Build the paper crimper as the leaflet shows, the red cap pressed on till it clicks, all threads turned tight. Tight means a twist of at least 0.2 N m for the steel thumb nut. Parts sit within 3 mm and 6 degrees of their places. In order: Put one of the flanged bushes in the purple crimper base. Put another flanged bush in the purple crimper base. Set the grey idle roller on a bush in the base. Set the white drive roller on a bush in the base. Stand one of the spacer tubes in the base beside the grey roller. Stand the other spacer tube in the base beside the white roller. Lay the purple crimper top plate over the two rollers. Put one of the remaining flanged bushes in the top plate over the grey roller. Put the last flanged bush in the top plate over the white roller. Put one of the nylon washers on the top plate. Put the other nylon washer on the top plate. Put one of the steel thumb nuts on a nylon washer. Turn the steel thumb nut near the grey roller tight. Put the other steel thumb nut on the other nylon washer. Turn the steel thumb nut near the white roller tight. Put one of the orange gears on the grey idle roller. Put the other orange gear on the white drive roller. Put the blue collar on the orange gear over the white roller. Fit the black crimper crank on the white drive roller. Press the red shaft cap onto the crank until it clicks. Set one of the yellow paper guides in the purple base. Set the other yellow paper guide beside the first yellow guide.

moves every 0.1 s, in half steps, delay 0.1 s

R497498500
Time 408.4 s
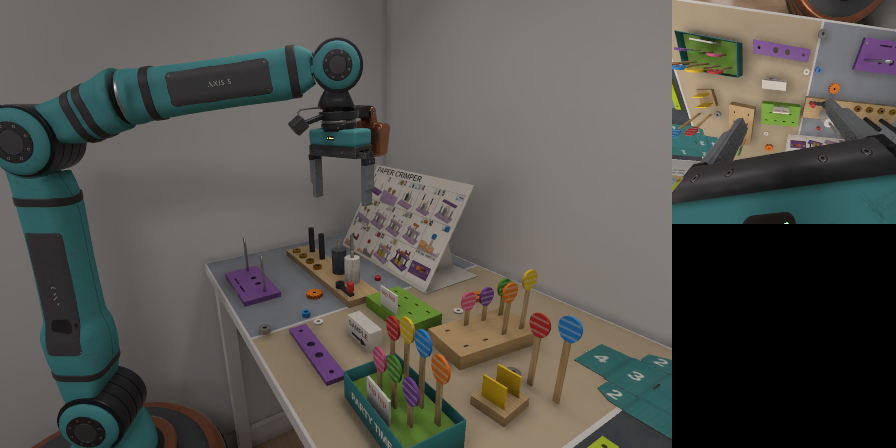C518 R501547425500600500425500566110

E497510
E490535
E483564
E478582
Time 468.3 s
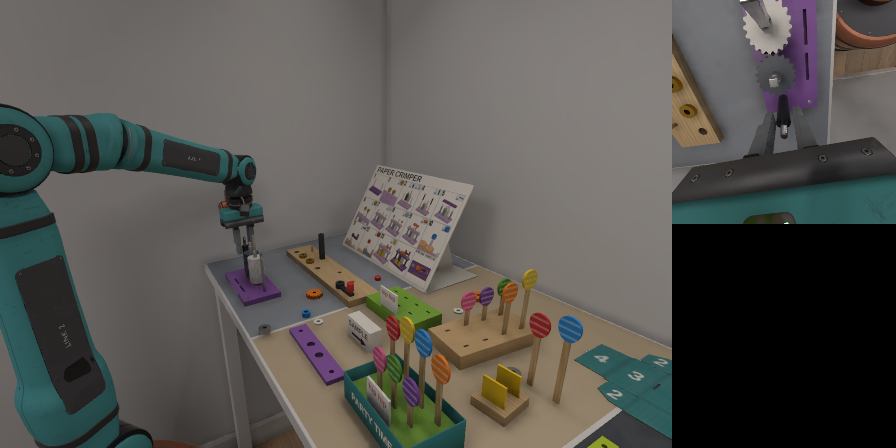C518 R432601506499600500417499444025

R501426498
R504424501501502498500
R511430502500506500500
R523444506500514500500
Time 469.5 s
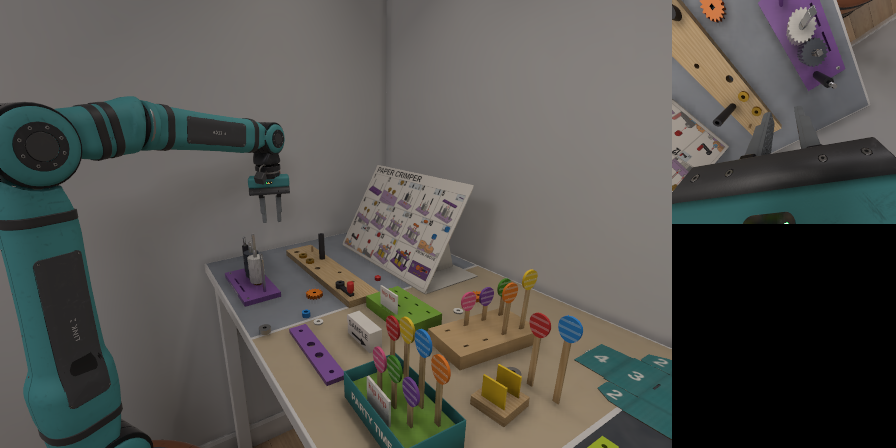C518 R456583513499600501400499494030

R589498523500566498500
R591500523500566498500
R592502524500564500500
R594508523500560500500
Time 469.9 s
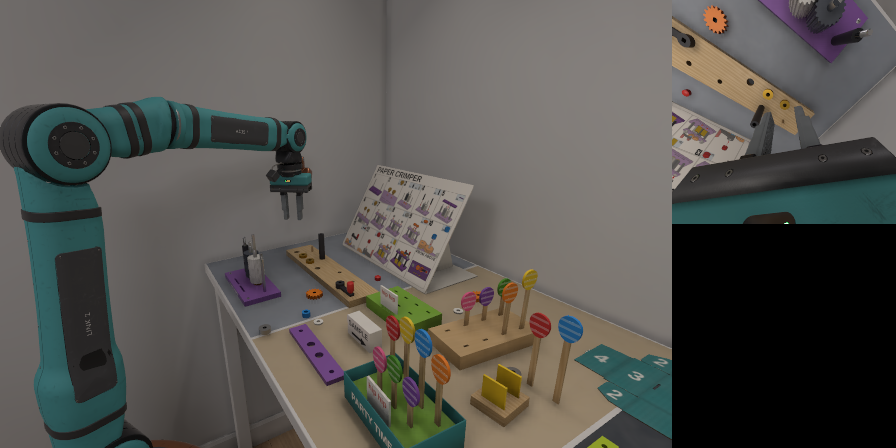C518 R471583517500600500405500532030

R588514523500554500500
R574524520499542498500
R556530516499530498500
R533532508499518498500
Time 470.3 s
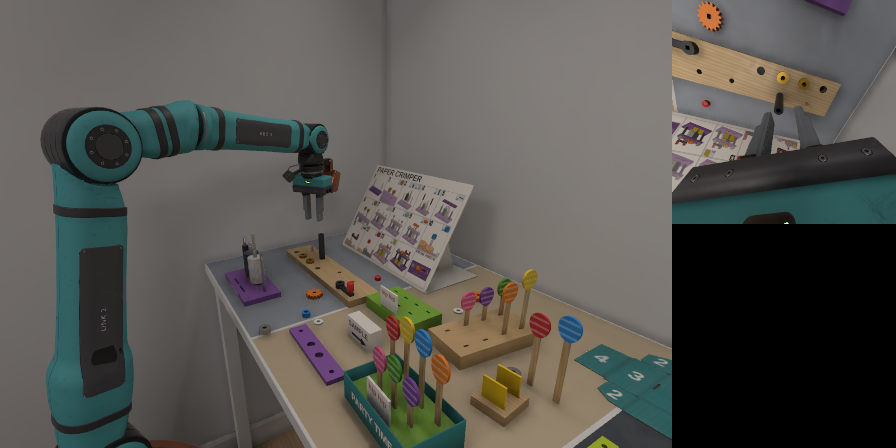C518 R484586521500600500417500556030

R517530503
R506520501
hold
hold
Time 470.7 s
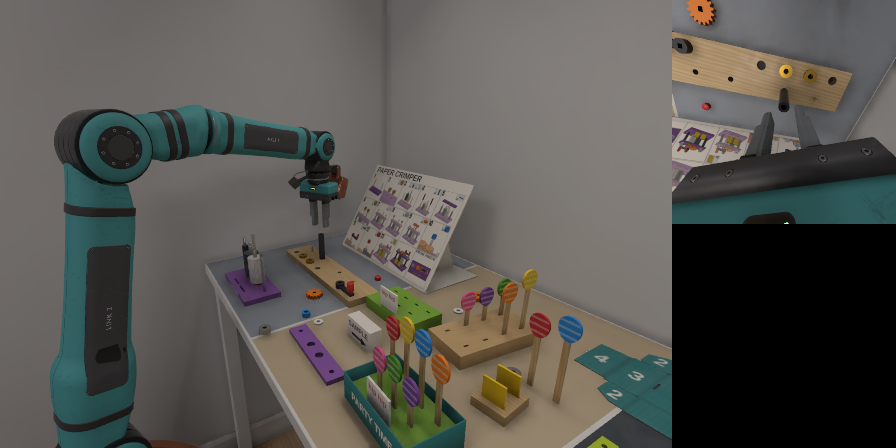C518 R486590522500600500419500559030

hold
hold
R498510497
R498524497
R498540497
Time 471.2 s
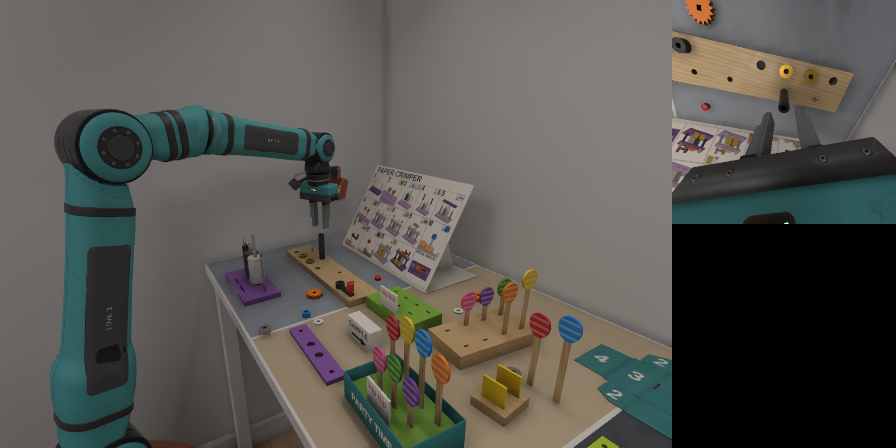C518 R486592522500600500419500559030

R499550498
R499546498
R499536498
R499520498
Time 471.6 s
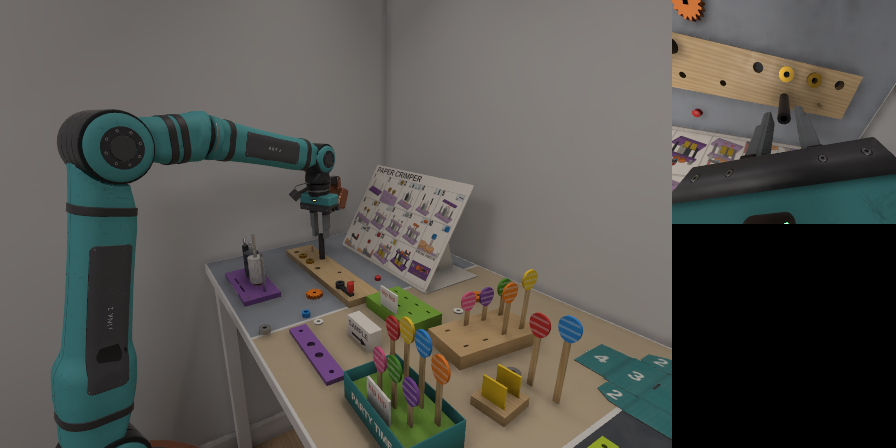C518 R486600521500600500419500559030

hold
hold
R499498498500500500480
hold
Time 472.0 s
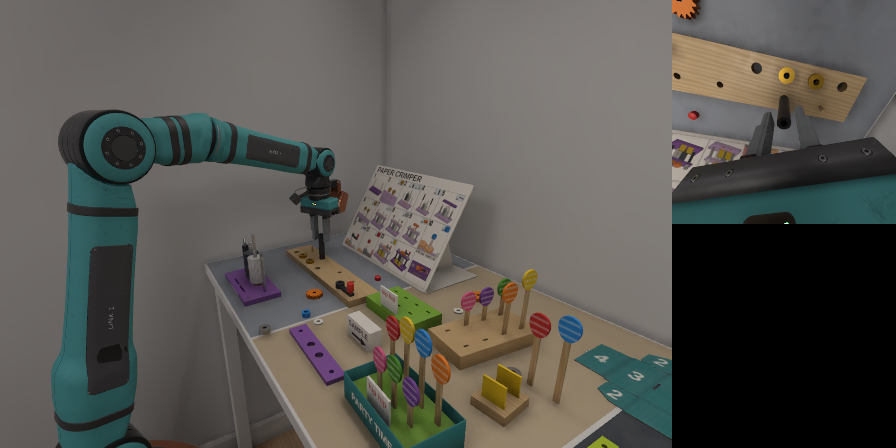C518 R486601521500600500419500559030

hold
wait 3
R500486500
R499472498
R499454498
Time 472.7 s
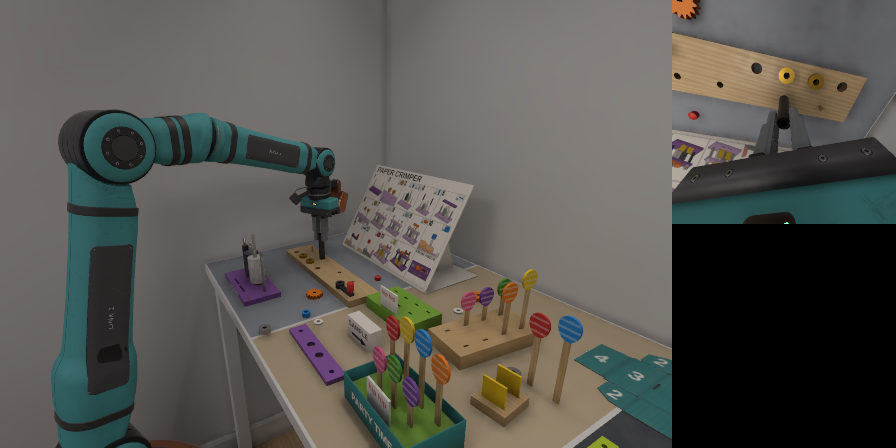C518 R486601521500600500419500559016

R498440497
R496426495500502500500
R494418492500504500500
R491416487500514500500
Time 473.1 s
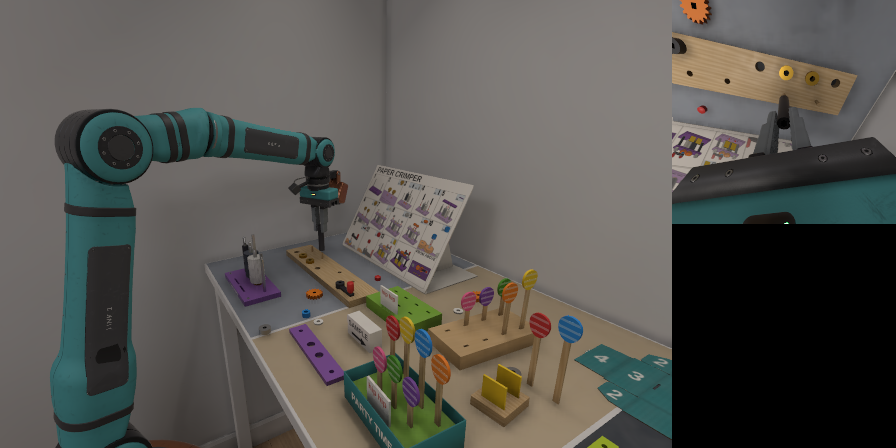C518 R486591521500600500419500559016

R486420481500522500500
R481428475500532500500
R476436468500536500500
R471442462500540500500
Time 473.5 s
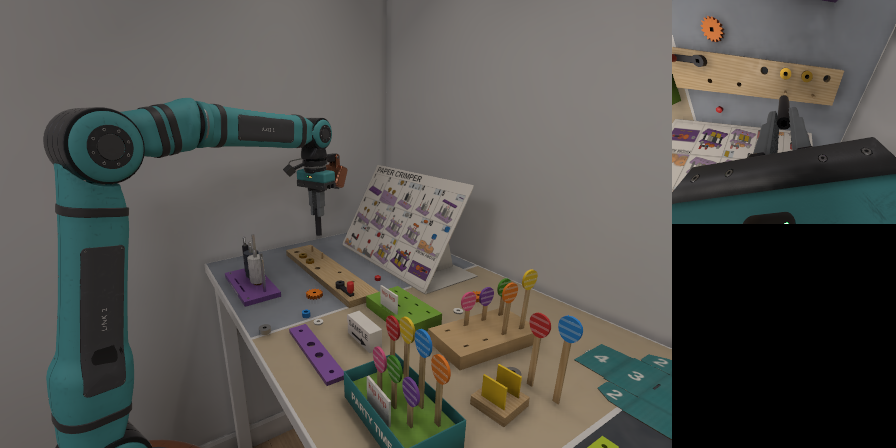C518 R484579518500600500428500569016

R467448456500542500500
R463458451500544500500
R461464446500546500500
R458472445500546500500
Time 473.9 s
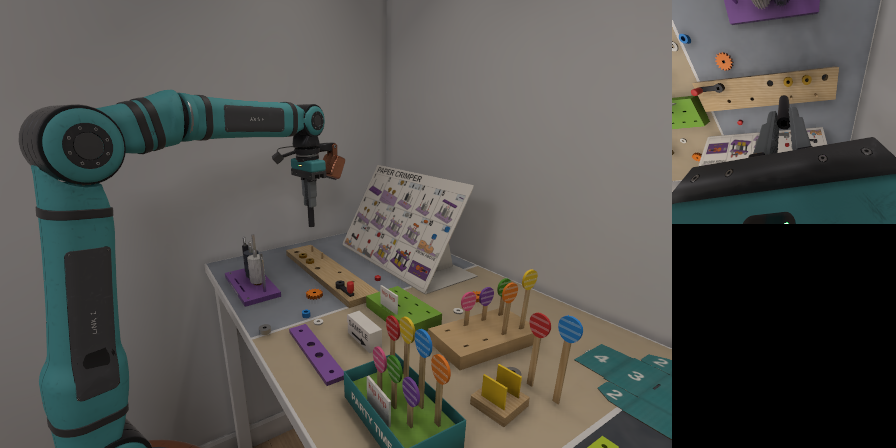C518 R478571511500600500446500584016

R457478442500548500500
R459484444500548500500
R459488444500548500500
R458492444500548500500
